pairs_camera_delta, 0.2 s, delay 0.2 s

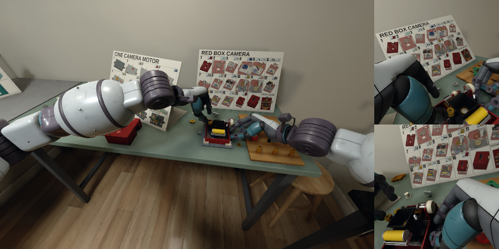R 192 34 584, -76 38 53, 22 -62 76, 6, tips 19 39 152, 24 76 154, 9 54 91. L 79 -40 570, 43 63 64, -42 77 -48, 13, tips 25 -34 154, 23 -80 155, 9 -54 93. Base. Head 9 39. Camera 422, 0 -78 -63

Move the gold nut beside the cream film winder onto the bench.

R: position x=-13 y=+1 z=+1 rotation rx=+0.0 ry=-1.1 rz=-0.3 grip=+3 thumb thumb_x=+3 thumb_y=-2 thumb_z=+1 index index_x=+0 index_y=+2 index_z=+1 middle middle_x=+0 middle_y=+0 middle_z=-1 | L: position x=+11 y=+1 z=+5 rotation rx=+0.0 ry=+0.0 rz=-0.1 grip=-2 thumb thumb_x=-3 thumb_y=-2 thumb_z=-1 index index_x=+0 index_y=+0 index_z=+0 middle middle_x=+0 middle_y=+0 middle_z=+0 | base forward=+0 left=+0 turn_left=+0.0 | head pan=-0.1 tilt=+0.0
